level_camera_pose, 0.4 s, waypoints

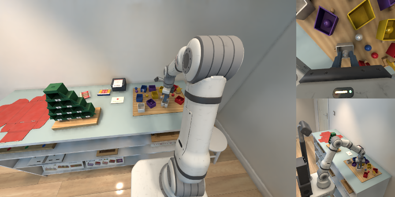R 133 517 536, 0 100 0, 38 0 93, 24. Base. Camera 584, 0 69 72, 100 0 0
R533629384500600500538500593024 B500500500

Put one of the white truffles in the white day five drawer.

R533638384500600500538500593021
